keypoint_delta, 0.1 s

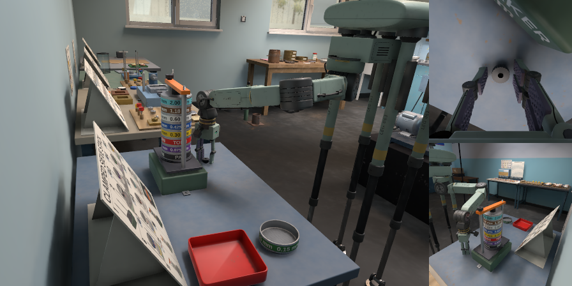R -12 504 1111, 0 100 0, -87 0 49, 42. Base. Camera 525, 2 37 93, 100 -5 0

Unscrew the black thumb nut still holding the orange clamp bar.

R500500500500500500500500500
